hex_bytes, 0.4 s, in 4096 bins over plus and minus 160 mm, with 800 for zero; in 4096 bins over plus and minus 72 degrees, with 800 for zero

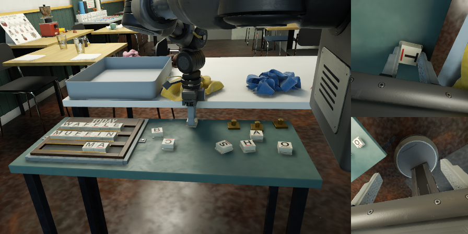R 493 107 510, 0 100 0, 87 0 -49, 110. L 39 414 869, 0 100 0, 20 0 98, 33. Base. Camera 437, -2 42 91, 100 5 0

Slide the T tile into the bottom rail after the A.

8008008008008008000008797756127F67FB804FFC800800800
